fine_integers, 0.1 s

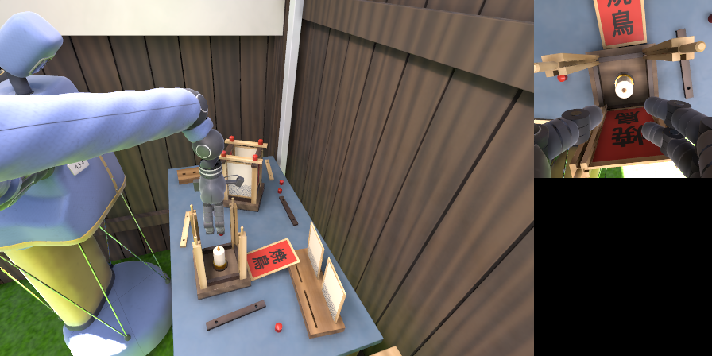R 614 -204 1035, 1 0 -100, 11 -99 0, 44, tips 0 -34 177, 15 33 178, -15 33 178. Base. Camera 735 -776 1626, 4 80 -60, 100 -1 5
61406,-20403,103464,-31347,-1701,-88,4425,0,-3403,17678,1517,3285,17849,-1517,3259,17839,0,0,0

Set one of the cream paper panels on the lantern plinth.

63322,-20364,107940,-31451,-333,6,4393,0,-3411,17674,1517,3320,17840,-1517,3270,17833,2,0,-3
